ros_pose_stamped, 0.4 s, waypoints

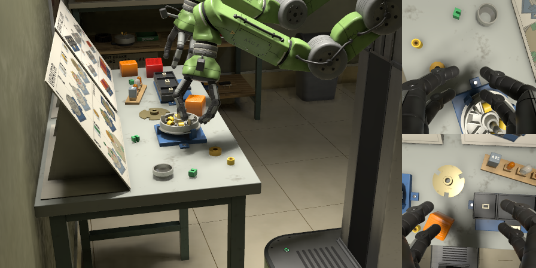R 528 -118 141, 34 3 -94, 8 -100 0, 90, tips 18 -55 147, 18 51 147, -18 51 147, -18 -51 147. L 533 203 89, 25 32 -91, 94 -32 14, 27, tips 18 22 147, 18 -21 147, -18 -27 147, -18 24 147. Base. Camera 749 1463 605, -17 -90 -40, -98 19 -1
right_pose: {position: {x: 0.5282, y: -0.1175, z: 0.1411}, orientation: {x: -0.984, y: -0.038, z: -0.172, w: 0.009}}
right_gripper: {position: 0.0900}
right_thumb: {thumb_x: 0.0184, thumb_y: -0.0553, thumb_z: 0.1466}
right_index: {index_x: 0.0184, index_y: 0.0507, index_z: 0.1468}
right_middle: {middle_x: -0.0184, middle_y: 0.0506, middle_z: 0.1468}
right_ring: {ring_x: -0.0184, ring_y: -0.0505, ring_z: 0.1468}
left_pose: {position: {x: 0.5327, y: 0.2031, z: 0.0886}, orientation: {x: -0.788, y: -0.580, z: -0.199, w: 0.057}}
left_gripper: {position: 0.0268}
left_thumb: {thumb_x: 0.0184, thumb_y: 0.0217, thumb_z: 0.1465}
left_index: {index_x: 0.0184, index_y: -0.0212, index_z: 0.1467}
left_middle: {middle_x: -0.0184, middle_y: -0.0271, middle_z: 0.1472}
left_ring: {ring_x: -0.0184, ring_y: 0.0236, ring_z: 0.1473}
base: {forward: 0.0000, left: 0.0000, turn_left: 0.000}

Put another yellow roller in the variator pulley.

right_pose: {position: {x: 0.5289, y: -0.1172, z: 0.1409}, orientation: {x: -0.984, y: -0.038, z: -0.172, w: 0.008}}
right_gripper: {position: 0.0593}
right_thumb: {thumb_x: 0.0184, thumb_y: -0.0418, thumb_z: 0.1441}
right_index: {index_x: 0.0184, index_y: 0.0310, index_z: 0.1306}
right_middle: {middle_x: -0.0184, middle_y: 0.0309, middle_z: 0.1306}
right_ring: {ring_x: -0.0184, ring_y: -0.0307, ring_z: 0.1307}
left_pose: {position: {x: 0.4886, y: 0.2763, z: 0.0736}, orientation: {x: -0.832, y: -0.346, z: -0.422, w: 0.097}}
left_gripper: {position: 0.0277}
left_thumb: {thumb_x: 0.0184, thumb_y: 0.0222, thumb_z: 0.1465}
left_index: {index_x: 0.0184, index_y: -0.0219, index_z: 0.1467}
left_middle: {middle_x: -0.0184, middle_y: -0.0229, middle_z: 0.1467}
left_ring: {ring_x: -0.0184, ring_y: 0.0231, ring_z: 0.1470}
base: {forward: -0.0002, left: 0.0002, turn_left: -0.001}
